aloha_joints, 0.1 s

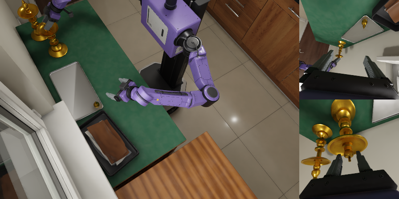R joints 125 56 60 93 57 74 -147, 657 -352 247, 63 -15 -77, 24 97 1, 44. L joints 78 73 115 105 -35 -72 -23, 534 215 259, 29 -76 -58, 93 36 0, 93. Torso joints 693. Base. Camera 752 721 1335, -28 -30 -91, -83 56 7
[1.365, 1.275, 2.008, 1.832, -0.610, -1.256, -0.396, 0.99, 2.188, 0.986, 1.045, 1.631, 0.998, 1.284, -2.565, 0.47, 0.693, 0.000, 0.000, 0.000]

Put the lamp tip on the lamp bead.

[1.365, 1.276, 2.008, 1.832, -0.610, -1.256, -0.396, 0.99, 2.273, 1.040, 1.034, 1.735, 0.977, 1.366, -2.569, 0.49, 0.693, 0.000, 0.000, 0.000]
